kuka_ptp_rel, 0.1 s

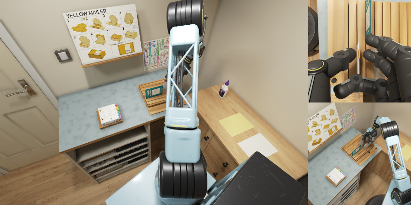R joints 40 48 -18 89 42 68 -59, 569 -473 173, 21 44 -87, 93 -36 5, 12, tips 0 -19 175, 30 19 178, 0 17 178, -30 -25 119. Torso joints 617. Camera 1 153 906, 51 -41 -76, -63 -78 0

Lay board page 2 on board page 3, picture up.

GRIP(12.1)
